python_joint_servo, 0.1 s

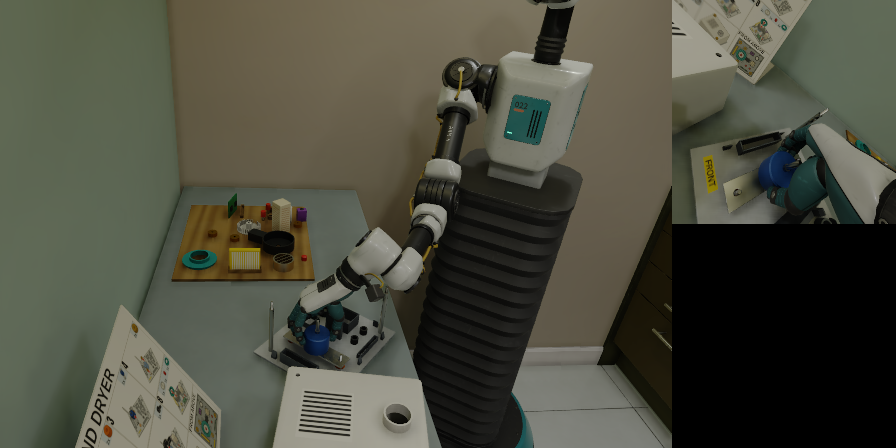R joints 42 -9 48 -40 -73 66, 632 -227 52, 1 0 -100, 58 -82 0, 45, tips 15 16 124, 24 75 125, 6 76 125, -10 42 56, -22 41 51. Torso joints 434. Base. Camera 1354 149 761, -79 -39 -48, -48 88 8
arm.servo_j([0.730, -0.151, 0.846, -0.692, -1.269, 1.146])
arm.gripper.move(0.045)
arm.move_thumb(0.015, 0.016, 0.124)
arm.move_index(0.024, 0.075, 0.125)
arm.move_middle(0.006, 0.076, 0.125)
arm.move_ring(-0.010, 0.042, 0.056)
arm.move_little(-0.022, 0.041, 0.051)
torso.move(0.434)
base.move(0.000, 0.000, 0.000)

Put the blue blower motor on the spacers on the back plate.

arm.servo_j([0.729, -0.151, 0.841, -0.692, -1.266, 1.148])
arm.gripper.move(0.030)
arm.move_thumb(0.016, 0.030, 0.122)
arm.move_index(0.023, 0.068, 0.124)
arm.move_middle(0.006, 0.069, 0.124)
arm.move_ring(-0.010, 0.043, 0.056)
